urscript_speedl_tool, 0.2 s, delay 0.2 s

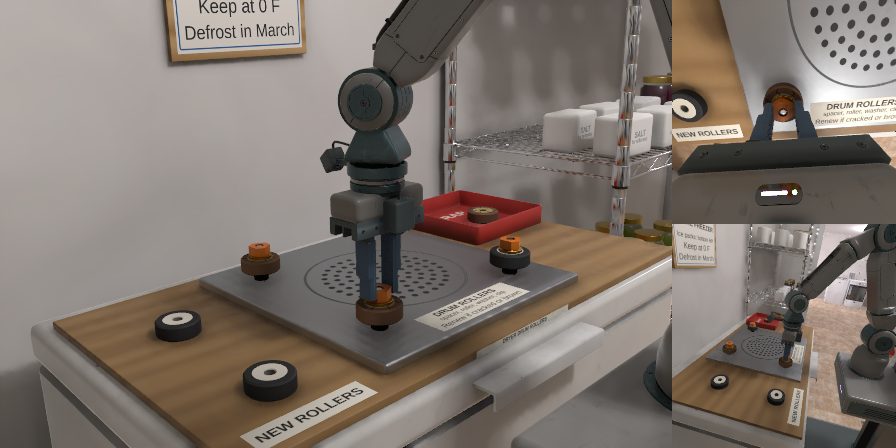R 41 301 777, 0 100 0, 75 0 66, 26. Camera 381, -1 27 96, 100 4 0

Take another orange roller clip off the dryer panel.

speedl(in_tool([0.006, 0.001, -0.115, 0.00, 0.00, 0.00]), a=5)
rq_move(254)
